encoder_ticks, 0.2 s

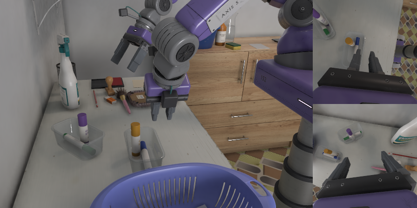R joints 25 41 24 95 136 -16 -3, 619 -190 201, 56 26 -79, 42 -91 0, 94. L joints -14 56 -25 78 33 54 67, 555 82 148, 0 -44 -90, -100 2 0, 26. Torso joints 325. Camera 701 691 463, -19 -89 -42, -98 21 1
2329,2518,2324,3129,3597,1867,2018,94,1890,2680,1766,2937,2423,2665,2813,26,325

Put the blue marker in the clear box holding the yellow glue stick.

2329,2518,2325,3128,3597,1866,2018,94,1871,2619,1762,3018,2410,2652,2808,66,324
